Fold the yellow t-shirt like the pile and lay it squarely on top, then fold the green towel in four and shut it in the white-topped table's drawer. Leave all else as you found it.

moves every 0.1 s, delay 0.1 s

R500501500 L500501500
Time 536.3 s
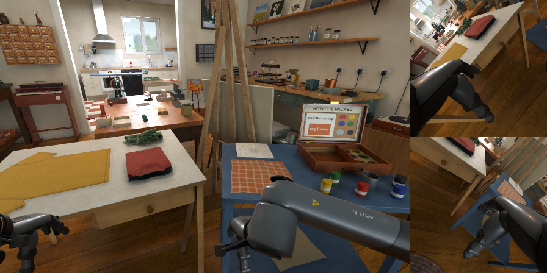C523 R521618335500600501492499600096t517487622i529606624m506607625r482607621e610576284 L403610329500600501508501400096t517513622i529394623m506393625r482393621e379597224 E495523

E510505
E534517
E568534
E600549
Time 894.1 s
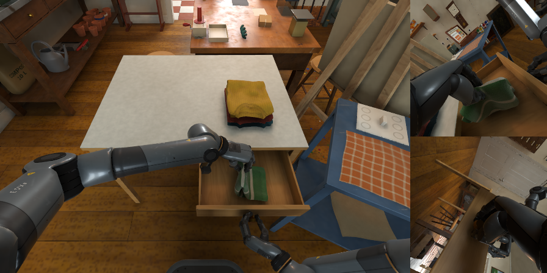C553 R540682294500521598400500500017t517528623i525562625m506560624r487555621e610594252 L534654329526597500403526500005t516468624i524447625m506446626r487452621e421593287 E500552

L494503497500500497500
L491505497501500496500
L487507496501500495500e498503496
L485508497500500493500e496505493
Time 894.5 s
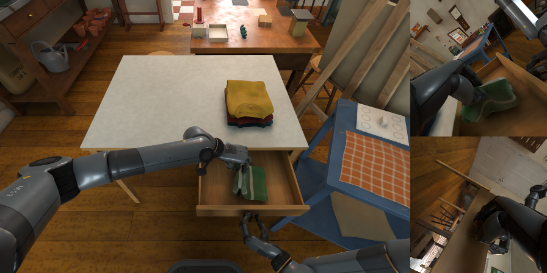C553 R540682294500521598400500500017t517528623i525562625m506560624r487555621e610594252 L531656329532595500405532500005t516468624i524447625m506446626r487452621e418594284 E500552

L483509497500500492500
L483509497501500492500
L482509497501499493500
L482509497500500492500
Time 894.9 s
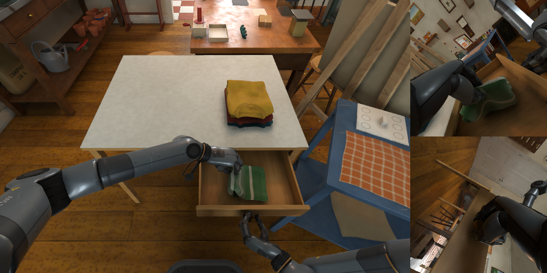C553 R540682294500521598400500500017t517528623i525562625m506560624r487555621e610594252 L524660329542591501409542500005t515468624i524447625m506445626r487452621e413598278 E500552

L482508497500500492500
L482508497500500492500
L482507498501500492500
L482507498501500492500
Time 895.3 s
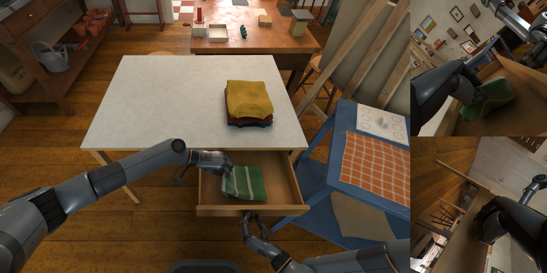C553 R540682294500521598400500500017t517528623i525562625m506560624r487555621e610594252 L517664329553585501415553500005t515467624i524447625m506445626r487452621e412604269 E500552

L482507498500500493500
L482506497500500493500
L485504497500500494500
L488503497501500495500
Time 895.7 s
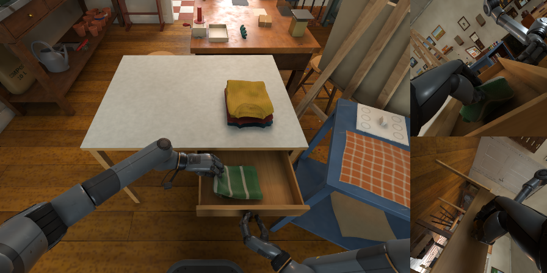C553 R540682294500521598400500500017t517528623i525562625m506560624r487555621e610594252 L510666329562579501421562499005t515467624i524446625m506445626r487452621e412608263 E500552

L492502498501500497500
L495501498500500498500
hold
hold
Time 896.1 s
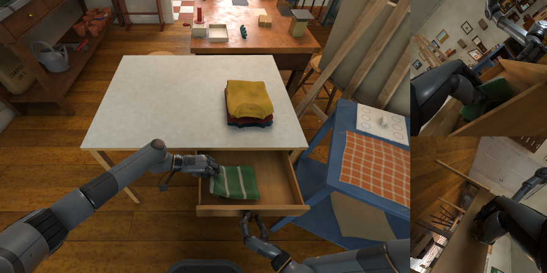C553 R540682294500521598400500500017t517528623i525562625m506560624r487555621e610594252 L508667329564576501424564500005t515467624i524446625m506445626r487451621e412609262 E500552

L499499498
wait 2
L499498498
L499495498500500501500e505495513
L499492498500500503500
L499490498501500503500
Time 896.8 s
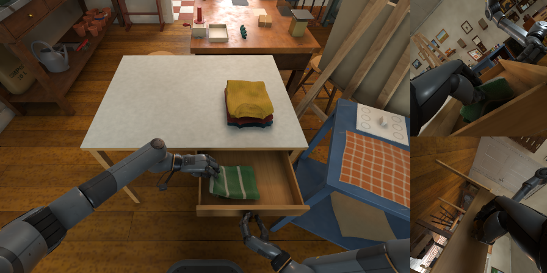C553 R540682294500521598400500500017t517528623i525562625m506560624r487555621e610594252 L508666329563578500422563499005t515467624i524446625m506445626r487451621e411607263 E500552

L500486498501500504500
L500482497500500505500
L499479497500501507500
L499476498500501508500
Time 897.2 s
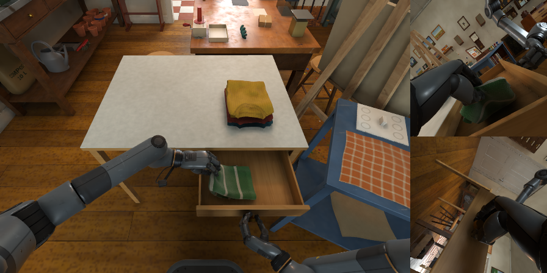C553 R540682294500521598400500500017t517528623i525562625m506560624r487555621e610594252 L508660329558581500419558500005t515467624i524446625m506445626r487452621e407604264 E500552

L499473498500500509500
L499472497501500509500e492476521
L498472497501500509500e494475521
L498472498500500509500e497476520
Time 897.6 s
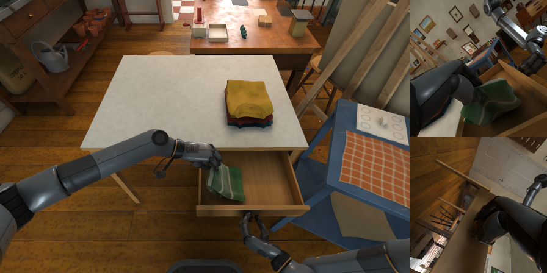C553 R540682294500521598400500500017t517528623i525562625m506560624r487555621e610594252 L507648329545589500411545500005t515468624i524447625m506445626r487452621e398591271 E500552

L497472498500500509500e499477519
L497471497500500509500
L496470497500500509500
L495469497500500509500
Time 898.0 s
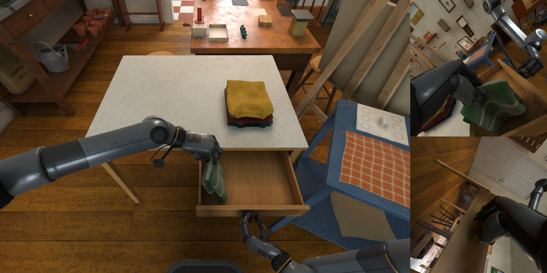C553 R540682294500521598400500500017t517528623i525562625m506560624r487555621e610594252 L506637329535594500406535500005t515468624i524447625m506446626r487452621e396583276 E500552

L493471497500500510500
L492473497500500510500
L491476497500500509500
L489479497501500509500
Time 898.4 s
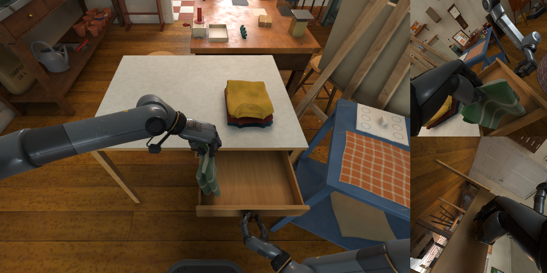C553 R540682294500521598400500500017t517528623i525562625m506560624r487555621e610594252 L502624329520598500402520500005t515468624i524447625m506446625r487452621e393571280 E500552

L485483497501500508500
L481486497500500508500
L477488498500500507500
L473490497500500507500e497486501
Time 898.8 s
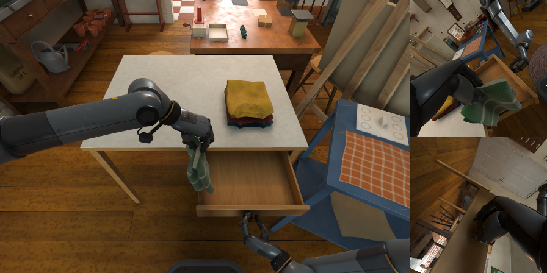C553 R540682294500521598400500500017t517528623i525562625m506560624r487555621e610594252 L495618329509600500400509500005t515468624i524447625m506446625r487452621e391566279 E500552

L473493497500500507500
L476497497500500506500
L481505498
L483513498
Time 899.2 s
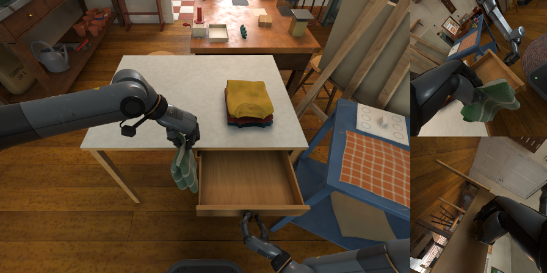C553 R540681294500521598400500500017t517528623i525562625m506560624r487555621e610594252 L483617329500600500400500500005t515469624i524447625m506446625r487452621e386559275 E500552

L485522497500500501500
L487528497
L492530497
L495529498
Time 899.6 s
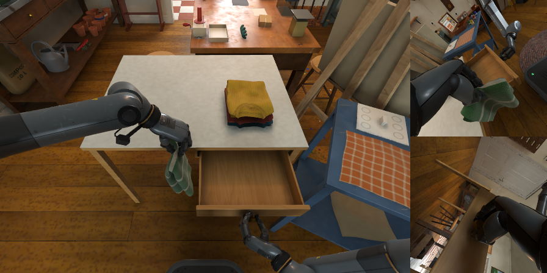C553 R540681294500521598400500500017t517528623i525562625m506560624r487555621e610594252 L478626329500600499400500500005t515469624i524447625m506446625r487452621e385561273 E500552

L498527497
L499527497
L500526497
L500526497e511514509
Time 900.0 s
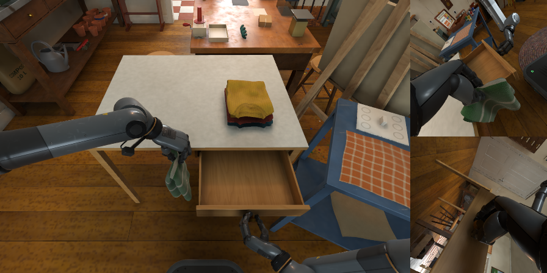C553 R540681294500521598400500500017t517528623i525562625m506560624r487555621e610594252 L478639329500600499400500500005t515469624i524447625m506446625r487452621e386569273 E500552

L500525497
L499524498
L500521497
L500518497
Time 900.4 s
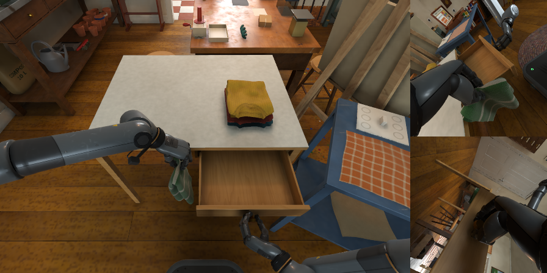C553 R540681294500521598400500500017t517528623i525562625m506560624r487555620e610594252 L478650329500600499400500500005t515469624i524447625m506446625r487452621e389573273 E500552

L500514497
L500510497
L500507498
L499504498
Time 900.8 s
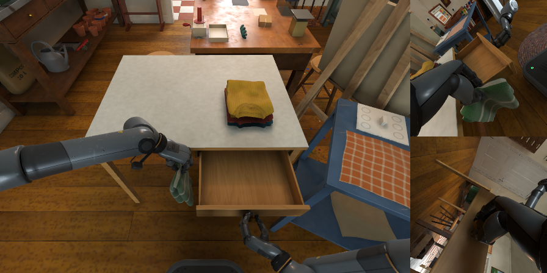C553 R540681294500521598400500500017t517528623i525562625m506560624r487555620e610594252 L478655329500600500400500500005t515469624i524447625m506446625r487452621e390576273 E500552

L499502497
hold
hold
hold
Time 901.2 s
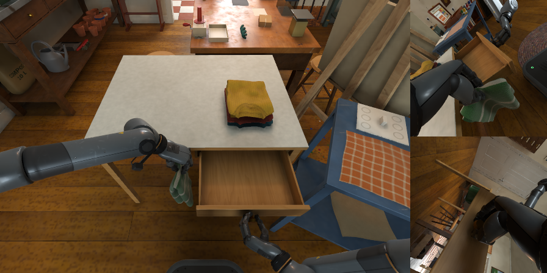C553 R540681294500521598400500500017t517528623i525562625m506560624r487555620e610594252 L478655329500600500400500500005t515469624i524447625m506446625r487452621e390576273 E500552

hold
hold
hold
hold
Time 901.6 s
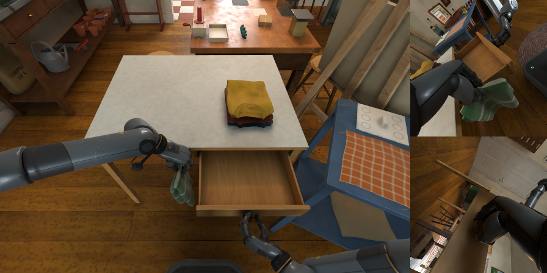C553 R540681294500521598400500500017t517528623i525562625m506560624r487555620e610594252 L478655329500600500400500500005t515469624i524447625m506446625r487452621e390576273 E500552

hold
hold
hold
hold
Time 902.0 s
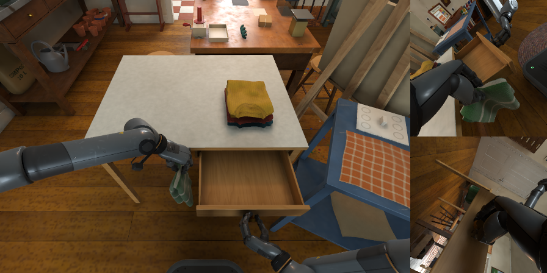C553 R540681294500521598400500500017t517528623i525562625m506560624r487555620e610594252 L478655329500600500400500500005t515469624i524447625m506446625r487452621e390576273 E500552

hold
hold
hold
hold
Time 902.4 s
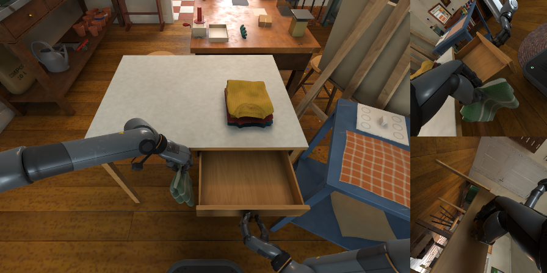C553 R540681294500521598400500500017t517528623i525562625m506560624r487555620e610594252 L478655329500600500400500500005t515469624i524447625m506446625r487452621e390576273 E500552

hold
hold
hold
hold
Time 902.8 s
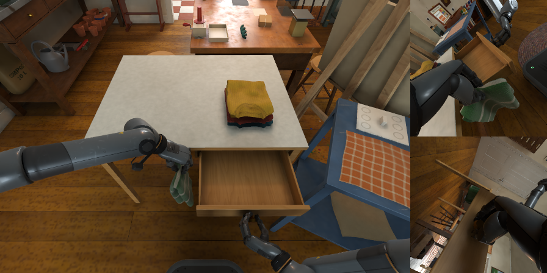C553 R540681294500521598400500500017t517528623i525562625m506560624r487555620e610594252 L478655329500600500400500500005t515469624i524447625m506446625r487452621e390576273 E500552

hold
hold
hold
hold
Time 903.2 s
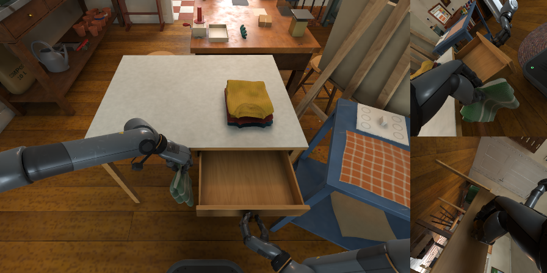C553 R540681294500521598400500500017t517528623i525562625m506560624r487555620e610594252 L478655329500600500400500500005t515469624i524447625m506446625r487452621e390576273 E500552

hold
L501500497
L503500497
L505501498
L507502498501500501500
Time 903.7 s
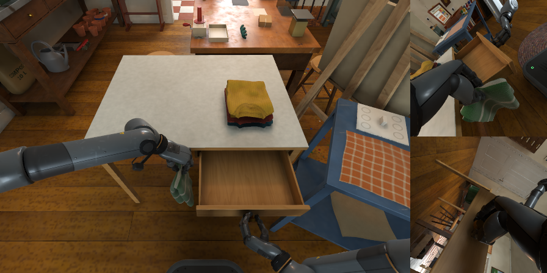C553 R540681294500521598400500500017t517528623i525562625m506560624r487555620e610594252 L479655329500600500400500500005t515469624i524447625m506446625r487452621e391576274 E500552

L511503497
L514503497501499502500
L517504497
L519505497500500502500
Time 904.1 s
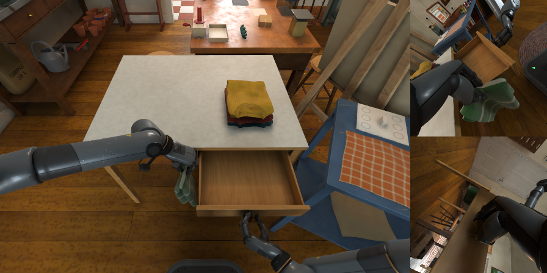C553 R540681294500521598400500500017t517528623i525562625m506560624r487555620e610594252 L484657329498600500400498500005t515469624i524447625m506446625r487452621e394579276 E500552

L521505497500500502500
L523504497501500502500
L523504497501499502500
L523504497501499502500
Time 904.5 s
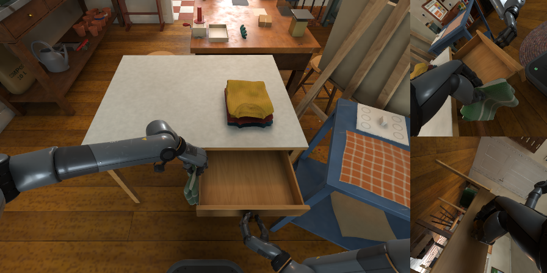C553 R540681294500521598400500500017t517528623i525562625m506560624r487555620e610594252 L494659328495600500400495500005t515469624i524448625m506446625r487452621e401583281 E500552

L522504498501500502500e526505517
L522504497501500503500
L522503498501500503500
L523503497500500502500
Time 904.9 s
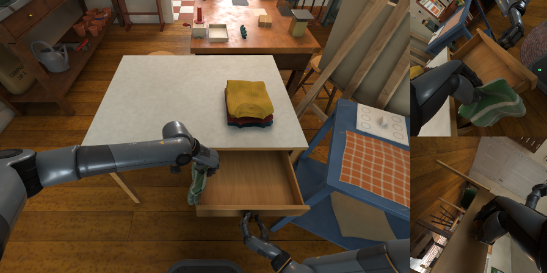C553 R540682294500521598400500500017t517528623i525562625m506560624r487555620e610594252 L503661329492600500400492499005t515469624i524447625m506446625r487452621e409585285 E500552

L523503497500500502500
L523504497501500502500
L523503497501500503500
L522503497
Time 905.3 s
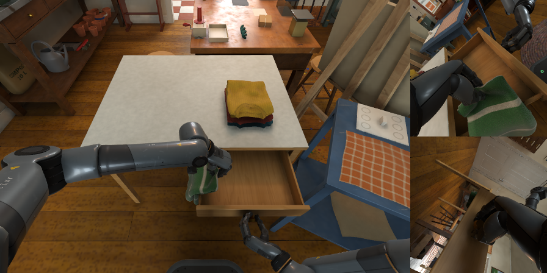C553 R540682294500521598400500500017t517528623i525562625m506560624r487555620e610594252 L513663329488599500401488499005t515469624i524447625m506446625r487452621e419588289 E500552

L522503497500500502500
L521502498500500502500
L519501498501500502500
L515502497501500502500
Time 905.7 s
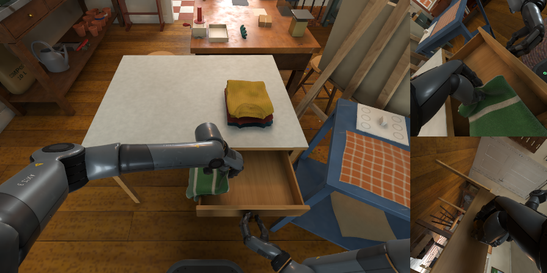C553 R540682294500521598400500500017t517528623i525562625m506560624r487555620e610594252 L522664329485599500401485499005t515469624i524447625m506446625r487452621e426589291 E500552

L512501497
L509500497
L505500497500500501500
L503500497
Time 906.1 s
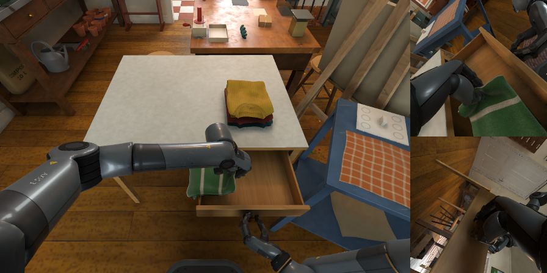C553 R540682294500521598400500500017t517528623i525562625m506560624r487555620e610594252 L528665329484599500401484499005t515469624i524447625m506446625r487452621e432590292 E500552

hold
hold
hold
hold
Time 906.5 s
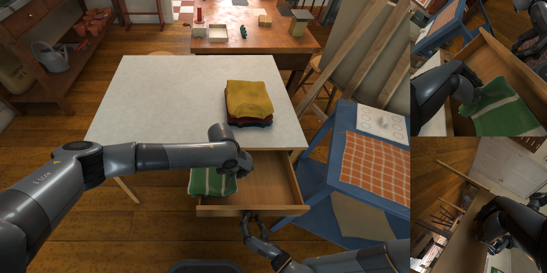C553 R540682294500521598400500500017t517528623i525562625m506560624r487555620e610594252 L529665329483599500401483499005t515469624i524448625m506447625r487452621e433590293 E500552

hold
hold
hold
hold
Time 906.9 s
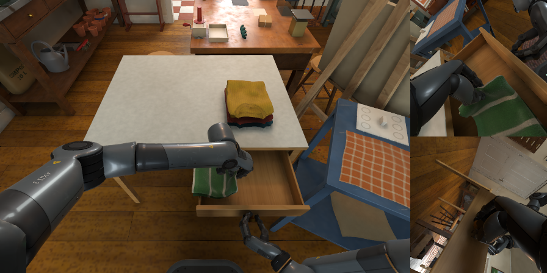C553 R540682294500521598400500500017t517528623i525562625m506560624r487555620e610594252 L529665329483599500401483499005t515469624i524448625m506447625r487452621e433590293 E500552

hold
hold
hold
hold
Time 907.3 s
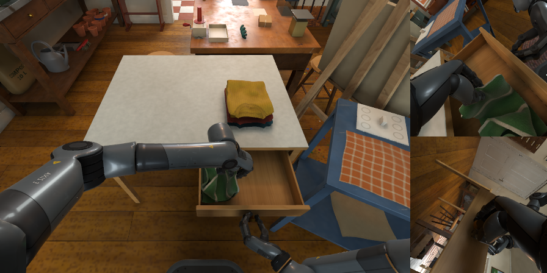C553 R540682294500521598400500500017t517528623i525562625m506560624r487555620e610594252 L529665329483599500401483499005t515469624i524448625m506447625r487452621e433590293 E500552

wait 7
L500500498
L502501498
L505502497
L507502497501500501500
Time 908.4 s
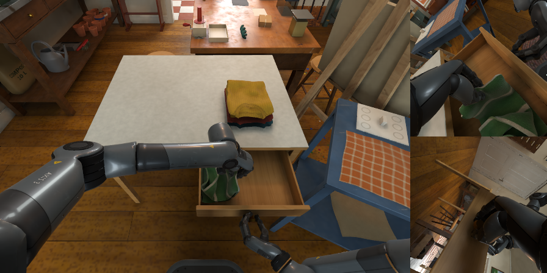C553 R540682294500521598400500500017t517528623i525562625m506560624r487555620e610594252 L530665329483599500401483499005t515469624i524448625m506447625r487452621e435590293 E500552

L510503497
L513504497500501502500
L516505497
L517505497501500501500
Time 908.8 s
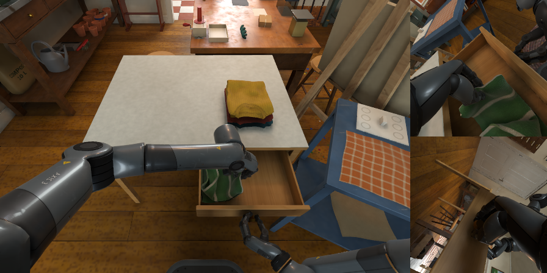C553 R540682294500521598400500500017t517528623i525562625m506560624r487555620e610594252 L535667329481598500402481500005t515469624i524448625m506447625r487452621e442590293 E500552

L516505497501500501500
L516506497
L516506497501500501500
L516506497501500501500
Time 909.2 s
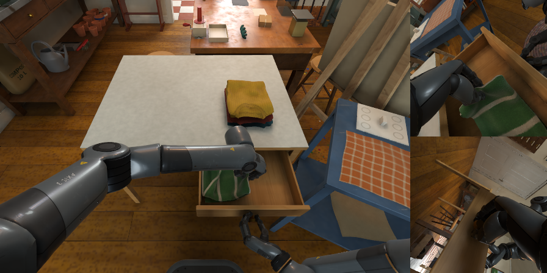C553 R540682294500521598400500500017t517528623i525562625m506560624r487555620e610594252 L542670329480598500402480500005t515469624i524448625m506447625r487452621e451591292 E500552

L516505497
L516505496500500501500
L515506496e534491497
L515506496501500501500e534488498
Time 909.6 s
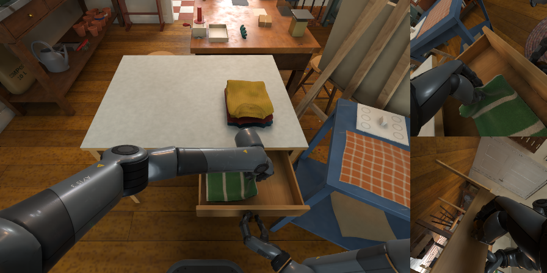C553 R540682294500521598400500500017t517528623i525562625m506560624r487555620e610594252 L550673328478598500402478500005t515469624i524448625m506447625r487452621e461590291 E500552

L513505497501500501500e534488495
L512504496e535491492
L509503497e531493490
L506501496e527496491
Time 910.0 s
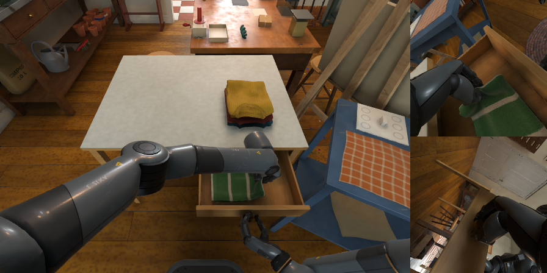C553 R540682294500521598400500500017t517528623i525562625m506560624r487555620e610594252 L556676329477597500403477500005t515469624i524448625m506447625r487452621e472586290 E500552

L503499496e521496491
L500498495e517498493
L498497495e513500494
Le510500495
